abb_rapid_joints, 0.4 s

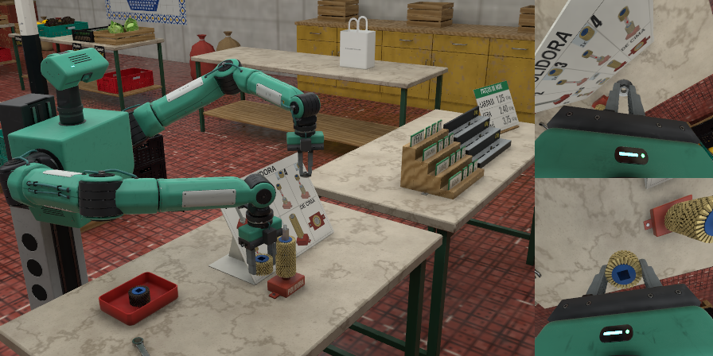R joints 100 22 -106 66 -77 82 -112, 736 -144 153, 1 0 -100, 42 91 1, 56. L joints 121 29 -125 70 -59 83 143, 716 259 267, 0 0 -100, 92 39 0, 16. Torso joints 582. Base. Camera 1284 -1366 919, -37 86 -36, 92 38 -3
T_ROB_R: MoveAbsJ [100.3,21.5,-105.7,66.1,-76.7,82.5,-112.5], vmax, fine, tool0;
T_ROB_R: g_MoveTo 56.5;
T_ROB_L: MoveAbsJ [120.5,29.4,-124.8,70.0,-59.2,82.9,143.4], vmax, fine, tool0;
T_ROB_L: g_MoveTo 15.9;
Set_torso [581.7];
Set_base [0.0,0.0,0.0];

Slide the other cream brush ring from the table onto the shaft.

T_ROB_R: MoveAbsJ [104.3,13.2,-102.8,58.8,-73.6,88.7,-111.0], vmax, fine, tool0;
T_ROB_R: g_MoveTo 53.1;
T_ROB_L: g_MoveTo 0.0;
Set_base [0.1,-0.1,0.0];
